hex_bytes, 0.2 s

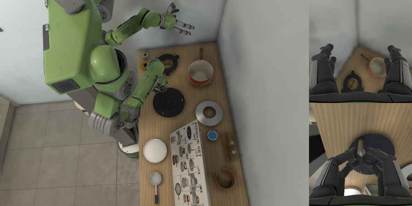R -102 1176 598, 0 100 0, 99 0 10, 15, tips 19 -13 147, 18 18 147, -18 13 146, -18 -11 147. L 53 878 844, 71 58 40, 49 0 -87, 126, tips 18 74 147, 18 -74 147, -18 -74 147, -18 74 147. Base. Camera 2040, -11 91 39, 99 11 0

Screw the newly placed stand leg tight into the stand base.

800800800800800800DE48007E38028008008008007E28008008268017FF7FF7FC800800800000800800800800800800800800800800800800800800800
